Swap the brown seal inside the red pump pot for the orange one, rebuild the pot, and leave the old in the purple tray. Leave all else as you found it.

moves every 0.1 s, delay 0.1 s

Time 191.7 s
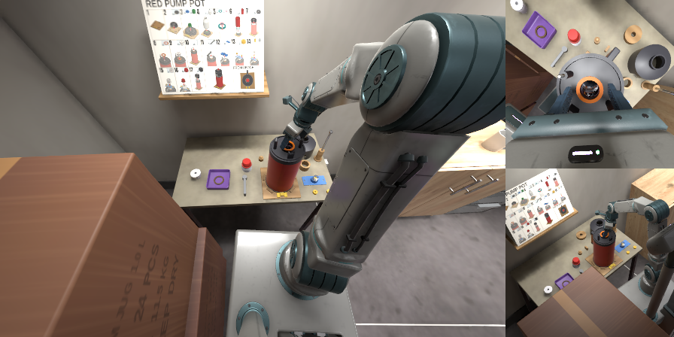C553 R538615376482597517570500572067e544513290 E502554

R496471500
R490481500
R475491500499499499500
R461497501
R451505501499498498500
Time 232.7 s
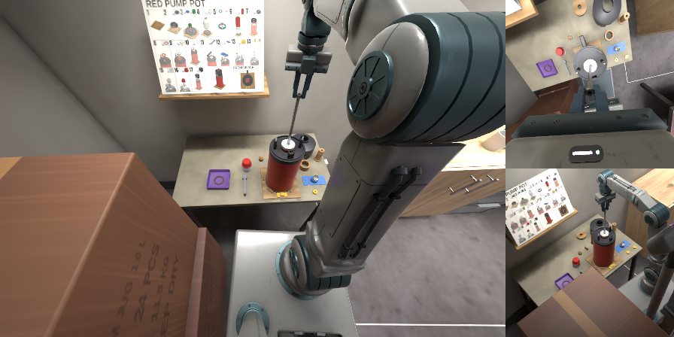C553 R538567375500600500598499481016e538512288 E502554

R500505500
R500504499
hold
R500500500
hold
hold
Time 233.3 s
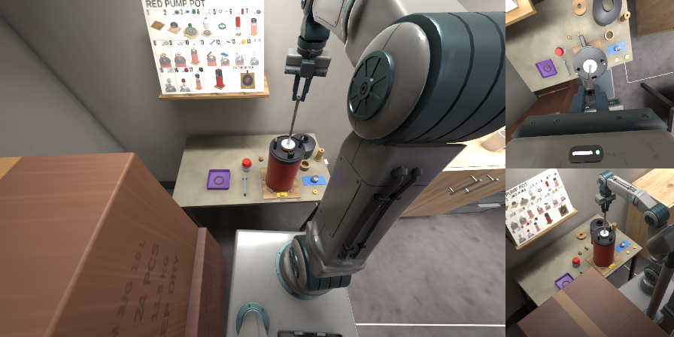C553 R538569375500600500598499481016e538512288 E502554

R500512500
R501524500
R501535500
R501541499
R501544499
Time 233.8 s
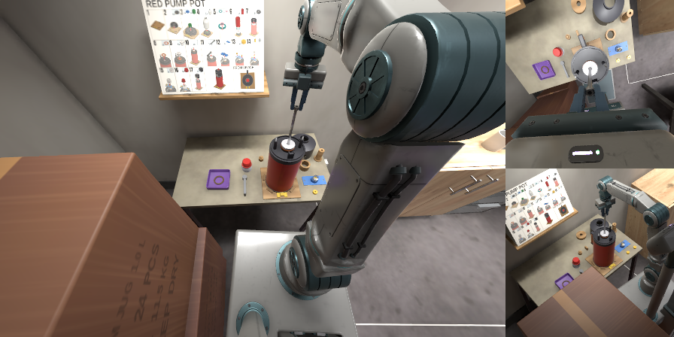C553 R538583375500600499598499482016e538512289 E502554

R501544500
R501544500
R500543499
R500543499
R501541500
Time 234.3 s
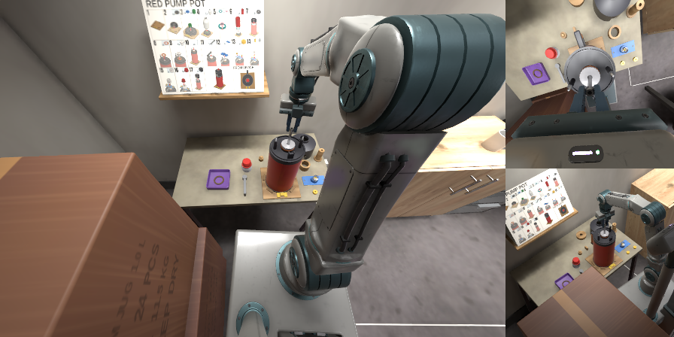C553 R538606375500600500598499482016e538514294 E502554

R501535500
R501525500
R501513499
hold
hold
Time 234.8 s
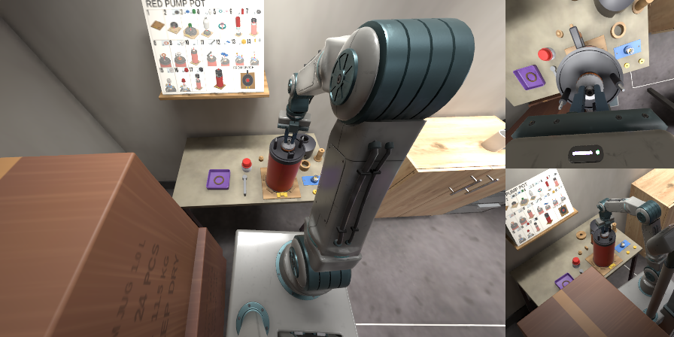C553 R538617375500600500598500482016e538516299 E502554

hold
R500499500500500500500
R500500500
R500502500
R500504500
R500505500
R500505500
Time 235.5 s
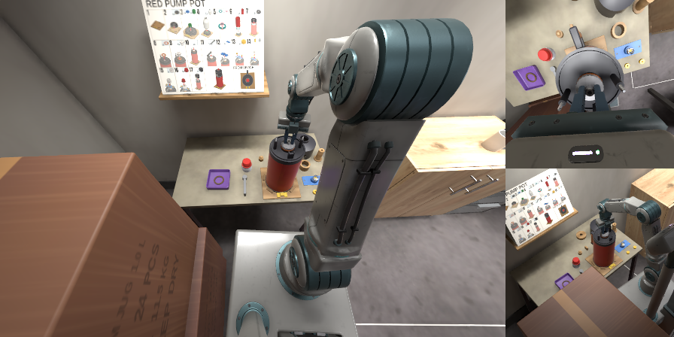C553 R538619375500600500598500482016e538516300 E502554

R500505500
R500505500
R500500500
hold
hold
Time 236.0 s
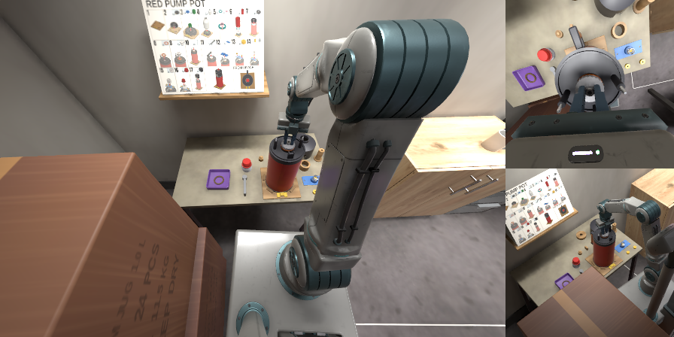C553 R538619375500600500598500482016e538516300 E502554

hold
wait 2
R500500499500500500515
hold
R500500500
hold
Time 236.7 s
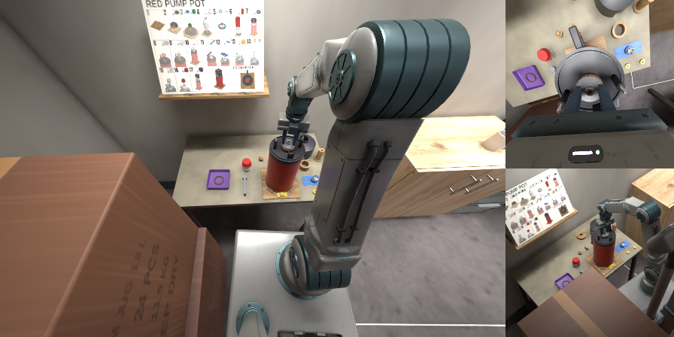C553 R538619375500600500598500482031e538516300 E502554

hold
hold
R500488500
R499476499
R494466497
R486465493500499500500
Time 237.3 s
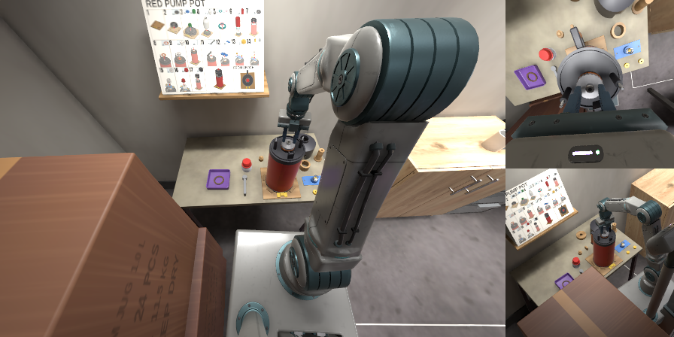C553 R538613375500600500598500482031e538514296 E502554

R472472487499497500500
R461483482498497500500
R454500484498496501500
R453514489498496501500
R456526495498496500500
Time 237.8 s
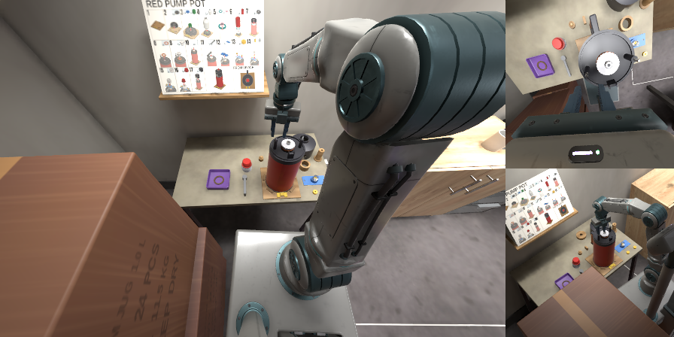C553 R520604368500600498599500487031e535513290 E502554

R461534499498496500500
R466541502498495501500
R471544504498495501500
R475546505498495500500
R478548504498495500500
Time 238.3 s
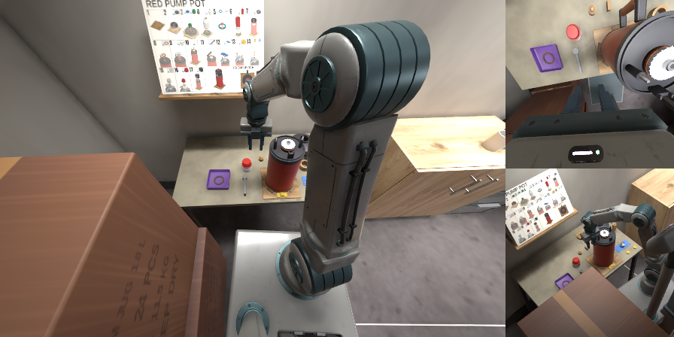C553 R502624368500600494600500495031e527519305 E502554

R482549504498496501500
R485550504498496501500
R487551504499497500500
R489552503499497500500
R492552502
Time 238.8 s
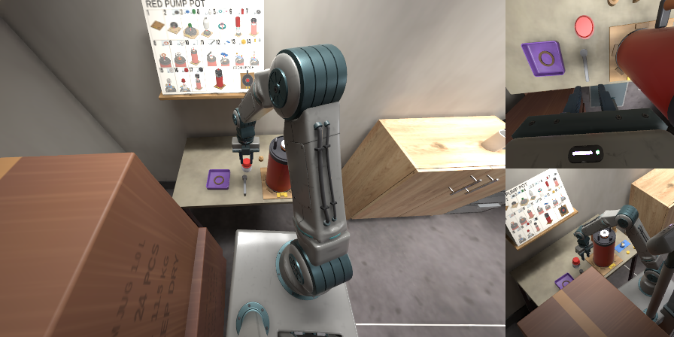C553 R493651371501600490600500502031e519531323 E502554

R494552502500498501500
R496551501500499500500
R497548501
R499538500
R500527500
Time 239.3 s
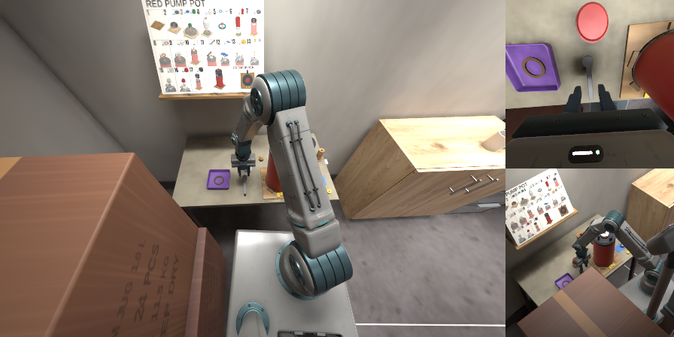C553 R490677371501599489600499504031e512547336 E502554

R500513500
R500505500
hold
hold
R500506502
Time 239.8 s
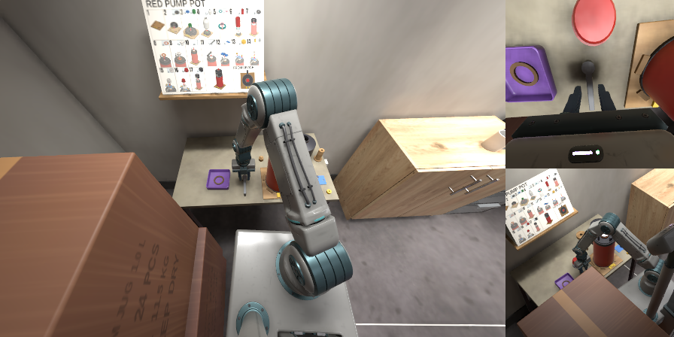C553 R490683372501599489600500504031e511549338 E502554

R501513503
R501520503
R500521501
R500518500
R500513500
